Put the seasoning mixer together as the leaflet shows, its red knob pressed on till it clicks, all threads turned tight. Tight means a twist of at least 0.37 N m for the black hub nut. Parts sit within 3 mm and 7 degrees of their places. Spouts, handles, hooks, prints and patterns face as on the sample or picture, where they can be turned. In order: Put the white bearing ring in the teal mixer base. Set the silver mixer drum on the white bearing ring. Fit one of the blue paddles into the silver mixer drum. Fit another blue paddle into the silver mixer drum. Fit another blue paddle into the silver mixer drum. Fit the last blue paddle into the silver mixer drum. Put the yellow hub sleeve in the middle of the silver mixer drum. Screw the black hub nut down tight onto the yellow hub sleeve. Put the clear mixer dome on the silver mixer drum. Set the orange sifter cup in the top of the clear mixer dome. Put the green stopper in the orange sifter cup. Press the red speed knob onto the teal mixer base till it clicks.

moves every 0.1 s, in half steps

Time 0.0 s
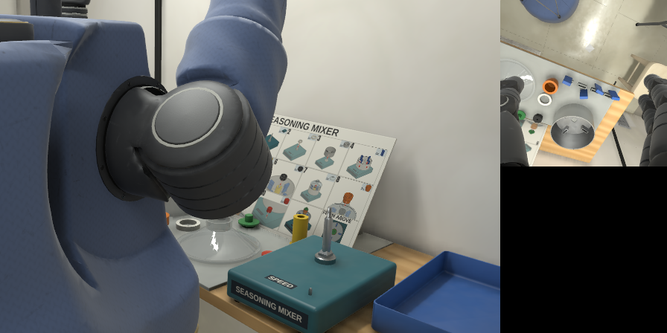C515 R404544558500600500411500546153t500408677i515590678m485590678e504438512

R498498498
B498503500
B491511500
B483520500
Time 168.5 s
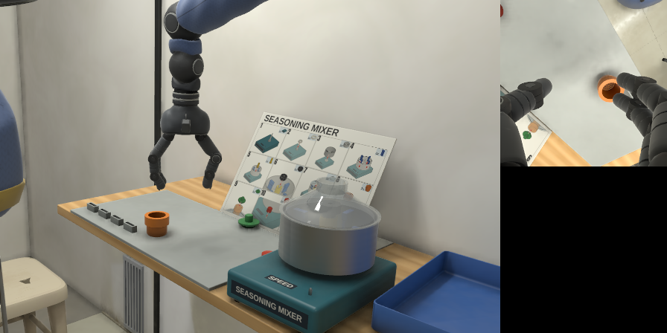C515 R462588564500600500400500494085t500446676i515553678m485553678e530456495

R417550552502498502500
R434554542e450544552
R462544523
R485530507
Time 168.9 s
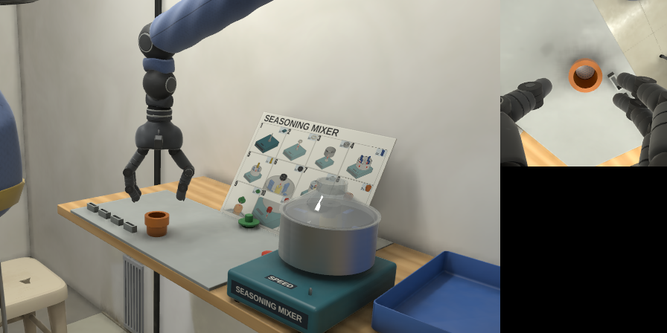C515 R448599573500600500400500493085t500446676i515553678m485553678e519465507

R496514499
R498502498
hold
hold
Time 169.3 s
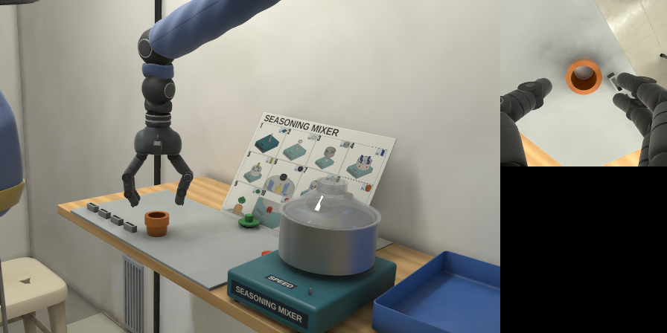C515 R448601573499600500400500493085t500446676i515553678m485553678e518467507

R498514500t500505500i500495500m500495500
R500530498
R500540498t500505500i500495500m500495500
R500540498t500505500i500495500m500495500
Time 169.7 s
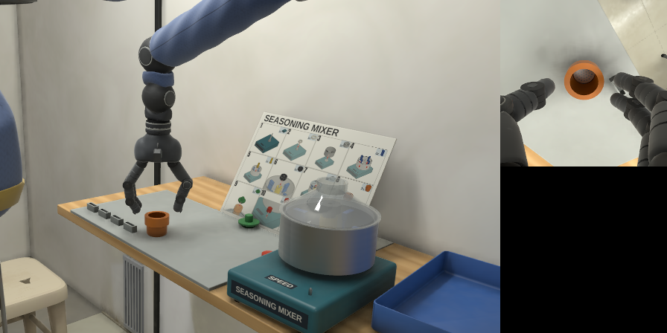C515 R448607573499600500400499493076t500450676i515549678m485549678e518471508

R498532498t500505500i500495500m500495500
R498522498t500505500i500495500m500495500
R498510498t500505500i500495500m500495500
Rt500505500i500495500m500495500
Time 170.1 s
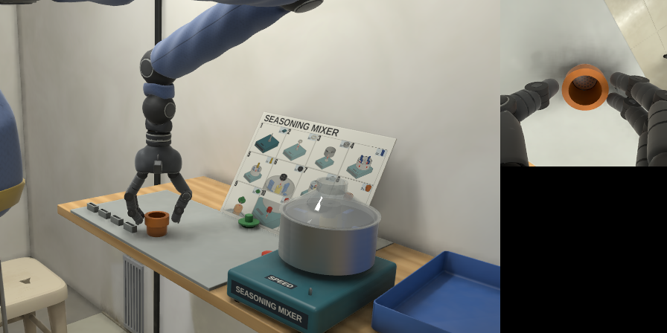C515 R448613573499600500400500493065t500456676i515543678m485543678e518475508

Rt500505500i500495500m500495500
Rt500505500i500495500m500495500
Rt500505500i500495500m500495500
Rt500505500i500495500m500495500
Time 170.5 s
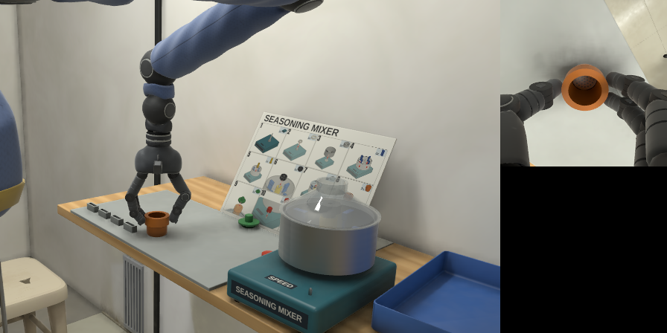C515 R448613573499600500400500493054t500462677i515538678m485538678e518475508

Rt500499500i500495500m500500499
Rt500503499i500498499m500497499
Rt500508498i500495498m500494498
Rt500514497i500493498m500491498
